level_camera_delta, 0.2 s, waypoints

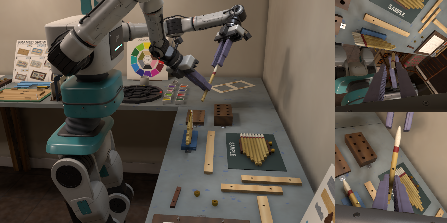R 142 398 1253, 69 68 24, 59 -33 -74, 11. L 195 324 1333, -41 69 -60, 55 -34 -77, 24. Base. Camera 628, -1 37 93, 100 3 0

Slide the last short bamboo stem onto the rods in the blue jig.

R488514492493492510489 L488500531509511488500 B500500500
